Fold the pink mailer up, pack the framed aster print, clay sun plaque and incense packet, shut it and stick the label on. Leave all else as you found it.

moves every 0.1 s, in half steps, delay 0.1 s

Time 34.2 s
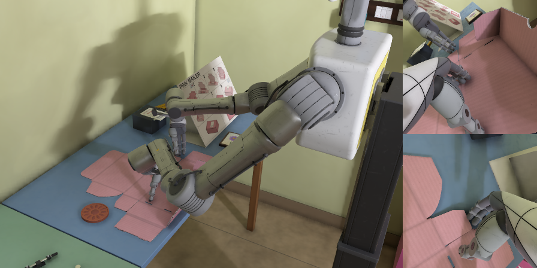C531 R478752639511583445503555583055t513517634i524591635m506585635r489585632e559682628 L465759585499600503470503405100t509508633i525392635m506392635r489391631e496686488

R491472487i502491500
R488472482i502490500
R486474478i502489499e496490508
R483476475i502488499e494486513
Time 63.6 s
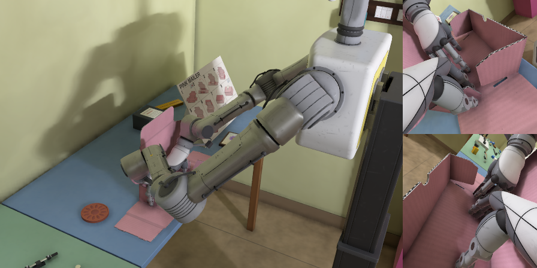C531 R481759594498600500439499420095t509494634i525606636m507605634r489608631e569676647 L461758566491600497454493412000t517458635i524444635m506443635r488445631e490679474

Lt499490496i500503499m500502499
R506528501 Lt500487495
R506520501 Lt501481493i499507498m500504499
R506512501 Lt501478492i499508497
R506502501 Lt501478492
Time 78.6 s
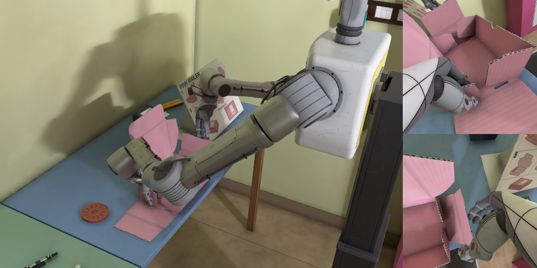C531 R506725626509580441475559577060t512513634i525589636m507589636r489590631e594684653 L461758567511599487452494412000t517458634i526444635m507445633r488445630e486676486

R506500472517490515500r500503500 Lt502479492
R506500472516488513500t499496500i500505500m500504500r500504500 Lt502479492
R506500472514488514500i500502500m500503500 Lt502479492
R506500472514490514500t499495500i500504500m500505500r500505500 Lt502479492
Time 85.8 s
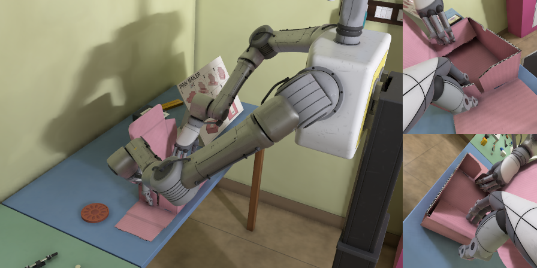C531 R491746615499598518443514419056t513515634i525587635m506587635r489589631e561639666 L461758567511599487453494412000t517458634i526444635m507445633r488445630e486676486

R497502502 Lt502479492
Ri500499500 Lt502479492
Lt502479492
Lt502479492
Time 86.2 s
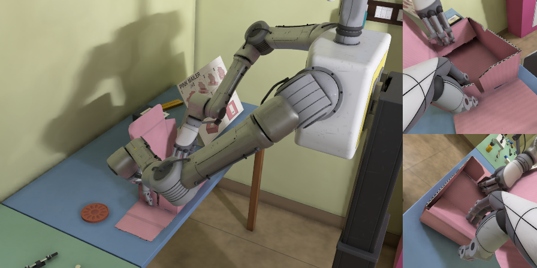C531 R489746615496598517452513413055t513515634i525587635m506586636r489587632e558636665 L461758567511599487452494412000t517458634i526444635m507445633r488445630e486676486

R498502501499500498500t500503500i500497500r500497500 Lt502479492
R496504501498498497500t500507500i499496500m500497500r500494500 Lt502479492
R494506502497498495500t500507499m500497499 Lt502479492
R491508501497498495500t500505499e469484479 Lt502479492
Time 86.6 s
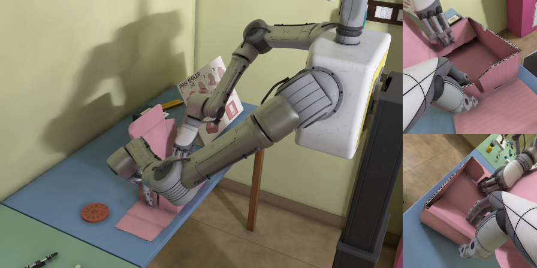C531 R489746616496599516452513413051t513518634i525585635m506585636r489584632e556634664 L461758567511599487453494412000t517458634i526444635m507445633r488445630e486676486

R491508504497498495500t500502500e476494482 Lt502479492
R492506503496498493500t499501500e483502485 Lt502479492
R494504499497498495500t499500500i500499500e491508489 Lt502479492
R497504499498498497500t499500500e499514496 Lt502479492
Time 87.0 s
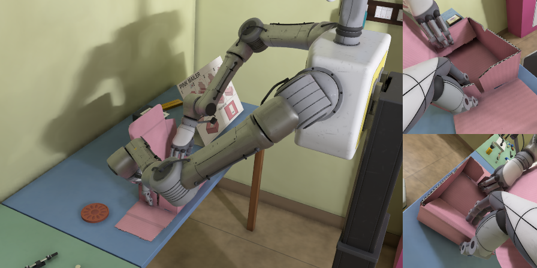C531 R487748616500599512455511412044t514523634i524583635m507583634r489581632e551632660 L461758567511599487452494412000t517458634i526444635m507445633r488445630e486676486

R499504503498498497500t499500500e503514498 Lt502479492
R499504503t499500500 Lt502479492
R501504502t499500500 Lt502479492
R502504503t500504499i500495499m500496500r500498500 Lt502479492
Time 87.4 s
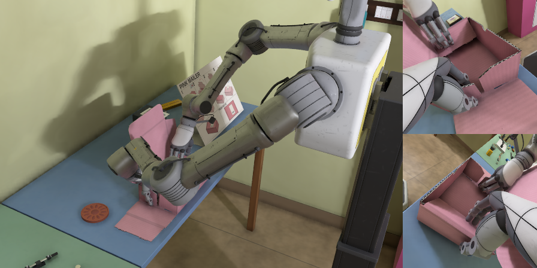C531 R487748616501599511456510411044t514522634i524583635m506583634r489581632e551633660 L461758567511599487452494412000t517458634i526444635m507445633r488445630e486676486

Rt500504499r500495500 Lt502479492
R502504503t500504499 Lt502479492
Rt499502500i500497500m500496500 Lt502479492
R502502506t499501500 Lt502479492
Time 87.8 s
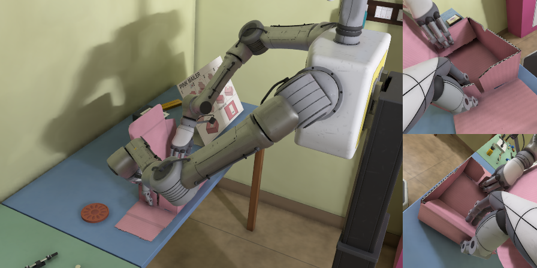C531 R487749616501599511456510411039t515526633i524581635m506582635r489577632e551634660 L461758567511599487452494412000t517458634i526444635m507445633r488445630e486676486

R502502506t499502500i500496500m500496500r500499500 Lt502479492
Rt499501500 Lt502479492
R503502505t500502500i500495500m500495499r500498500 Lt502479492
Rt500502500r500498500 Lt502479492
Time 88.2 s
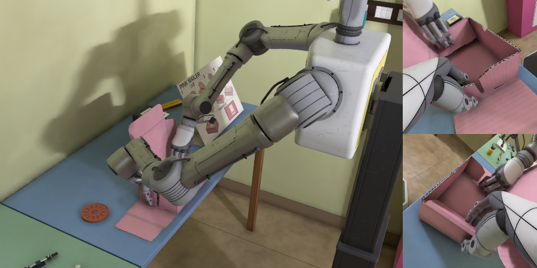C531 R487749617501599511456510411036t515527633i525579635m506581636r489576632e552634660 L461758567511599487452494412000t517458634i526444635m507445633r488445630e486676486

R502502506t500502500m500495499r500498500 Lt502479492
R502502506t500502500i500495499r500497500 Lt502479492
R502506506t500502500m500496500 Lt502479492
R501510504t499502500i500495499m500496500r500498499 Lt502479492
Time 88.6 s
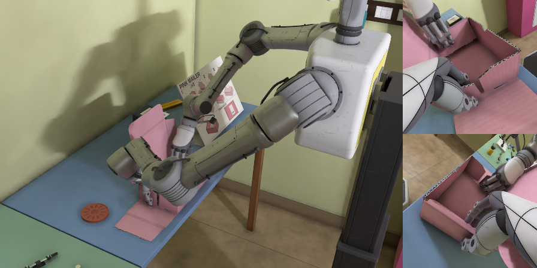C531 R488749617501599511456510411032t515530633i525578635m507578635r489574632e552635661 L461758567511599487452494412000t517458634i526444635m507445633r488445630e486676486

R502512503t499502500r500498499 Lt502479492
R502514503t500502500i500496500m500497500 Lt502479492
R501514502t500502500 Lt502479492
Rt500502500i499497500m500497500 Lt502479492
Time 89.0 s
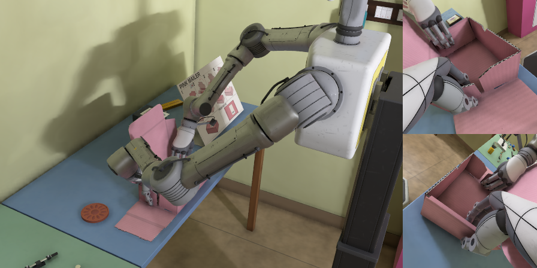C531 R488752618501599511456510411026t516532633i525574635m507574635r489572631e553637660 L461758567511599487452494412000t517458634i526444635m507445633r488445630e486676486

Rt500502500i499496500m500497500 Lt502479492
Rt500502500 Lt502479492
Rt500502499i500496499m500497499 Lt502479492
Rt500502499 Lt502479492
R499508503t500503499i500496499 Lt502479492
